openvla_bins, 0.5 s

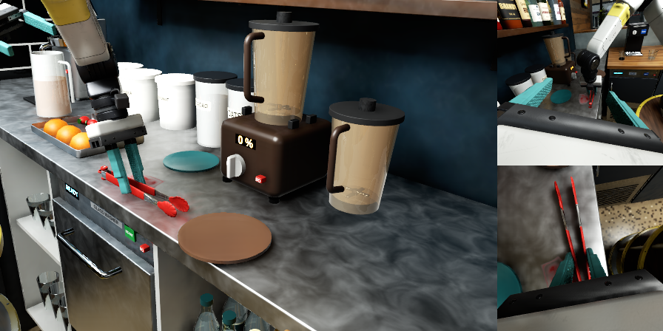R -246 42 936, 24 96 14, -64 26 -72, 27. L -506 -294 1020, 85 42 -31, -51 58 -63, 110. Camera 1343, 4 -93 -37

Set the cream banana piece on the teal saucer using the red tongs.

131 117 121 128 128 128 61 128 128 128 128 128 128 255
